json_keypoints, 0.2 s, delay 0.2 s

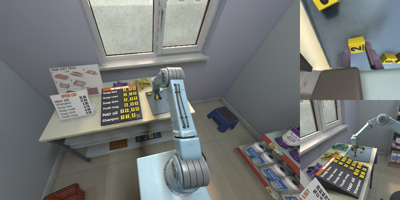R 678 -27 35, 0 0 -100, 36 -93 0, 32. Camera 19 168 732, 67 -14 -73, -21 -98 0
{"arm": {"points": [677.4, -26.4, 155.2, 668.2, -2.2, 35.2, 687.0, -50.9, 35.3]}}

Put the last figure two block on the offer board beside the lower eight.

{"arm": {"points": [657.1, -7.1, 188.8, 660.5, 3.5, 68.9, 662.9, -17.8, 68.9]}}
